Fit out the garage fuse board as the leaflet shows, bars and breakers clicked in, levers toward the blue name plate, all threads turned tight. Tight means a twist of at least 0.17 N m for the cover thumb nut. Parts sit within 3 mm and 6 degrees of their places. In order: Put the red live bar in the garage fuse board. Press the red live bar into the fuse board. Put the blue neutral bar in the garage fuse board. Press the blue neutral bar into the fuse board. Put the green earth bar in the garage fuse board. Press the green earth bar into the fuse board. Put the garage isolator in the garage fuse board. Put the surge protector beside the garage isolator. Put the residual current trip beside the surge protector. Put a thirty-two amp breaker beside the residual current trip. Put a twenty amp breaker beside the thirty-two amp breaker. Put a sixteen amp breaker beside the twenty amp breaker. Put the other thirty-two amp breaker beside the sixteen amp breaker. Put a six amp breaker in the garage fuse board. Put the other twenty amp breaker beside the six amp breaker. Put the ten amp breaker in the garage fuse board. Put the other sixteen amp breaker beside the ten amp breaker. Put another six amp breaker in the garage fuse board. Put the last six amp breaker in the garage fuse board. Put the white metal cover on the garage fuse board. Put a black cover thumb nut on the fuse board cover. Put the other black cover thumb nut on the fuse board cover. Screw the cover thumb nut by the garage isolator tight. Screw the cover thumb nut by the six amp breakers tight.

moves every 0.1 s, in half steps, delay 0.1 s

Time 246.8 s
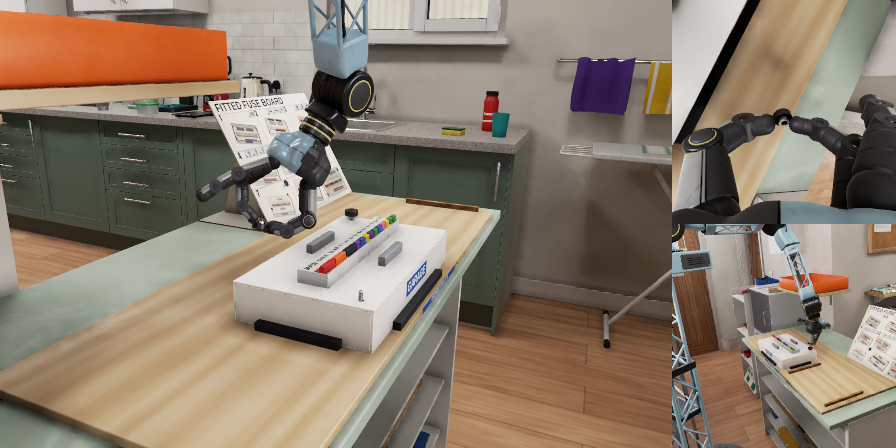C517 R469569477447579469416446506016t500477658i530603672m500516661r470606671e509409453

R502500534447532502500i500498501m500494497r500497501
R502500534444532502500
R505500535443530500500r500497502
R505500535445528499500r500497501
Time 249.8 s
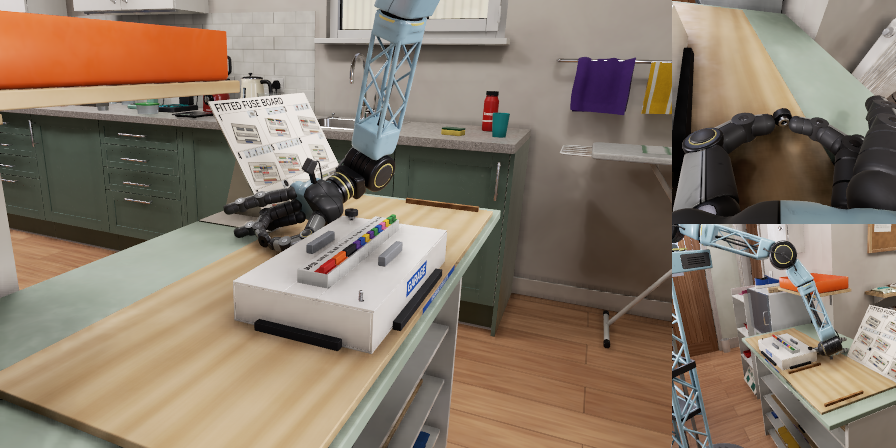C517 R470582492429541444434488574016t500477658i530610668m500516661r470609669e543448488

R500506500e511504507
hold
Ri500499501
Rt500503499i500497502m500495497r500498501
Ri500495503m500494497r500496503
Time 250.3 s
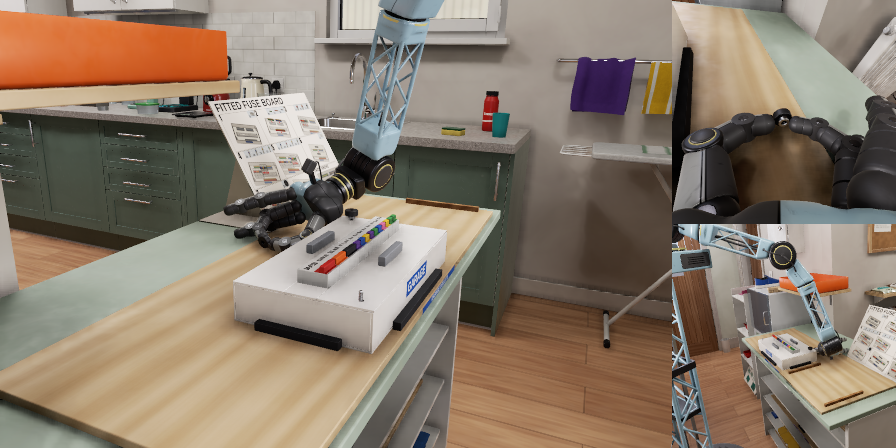C517 R470582492429542444434488574016t500477658i530610668m500516661r470610668e544448489

Rt500504499i500494503m500493497r500494503
Ri500494503r500494504
Rt500503499i500497502m500495498r500497502
R500504500t500501499i500501499m500499499r500501500
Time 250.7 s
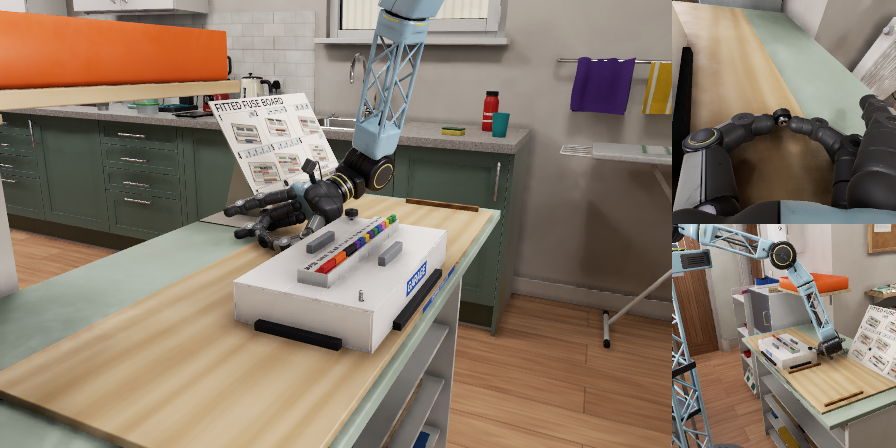C517 R470582492429542444434488574016t500476658i530603672m500516661r470607670e544448489

R500502500t500500499i500504498m500501500r500502499
Rt500499500
R500500500i500502499m500501500
Rt500498500m500502500
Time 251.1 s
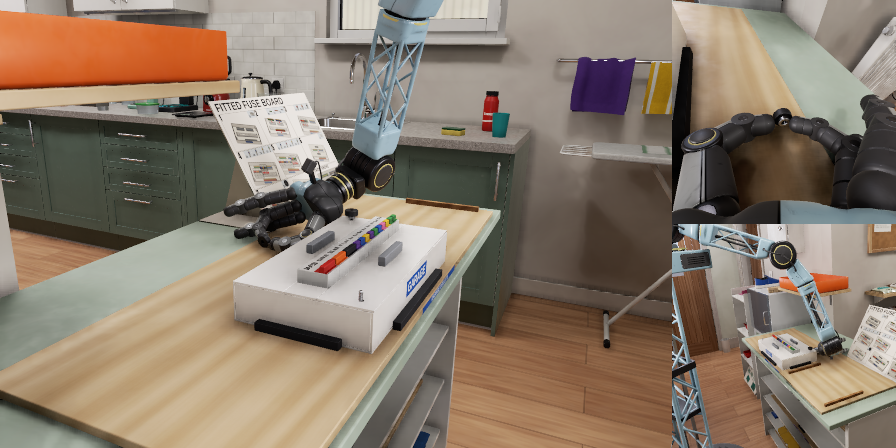C517 R470582492429542444434488574017t500476658i530606670m500517661r470608670e544448489

Rt500496500m500504500
Rt500491501i500506496m500509500r500505496
R502500499t500488500i500512492m500511499r500510492
Rt500484501i500513491m500511499r500512491
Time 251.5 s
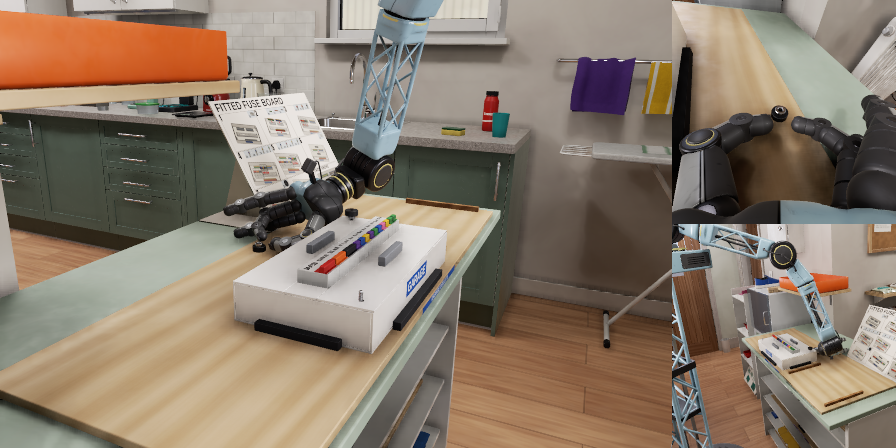C517 R469582492429542444434488574028t500472658i530609668m500523661r470611668e544448489

Rt500486502i500511492r500510492
Rt500490502i500507494r500507495
Rt500494501i500505496m500501500
Rt500497500r500502498
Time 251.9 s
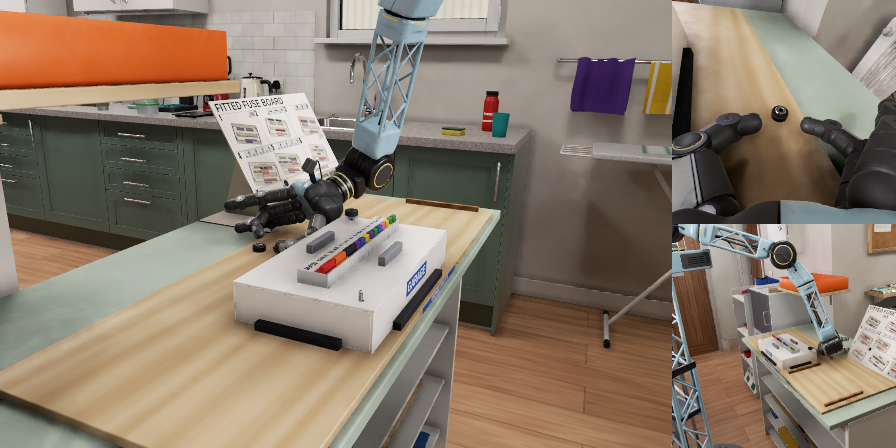C517 R470582492429542444434488574050t500459659i530622659m500532660r470623658e544448489

R501496497t500499499r500501499
R501486497t500500499
R500464500503500501500t500502499
R500440500506498501500t500505500
